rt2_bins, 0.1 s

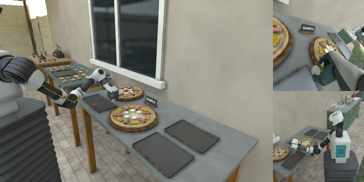R 545 -338 74, 0 0 -100, 3 -100 0, 19, tips 15 22 125, 16 68 125, 6 44 69, -10 40 61, -22 39 56. Base. Camera -453 -925 585, 87 35 -36, 37 -93 0

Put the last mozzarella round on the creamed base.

0 122 111 129 128 128 118 245 128 128 128 128 128 128 128 128 128 128 128 128 128 128 128 128 128 128
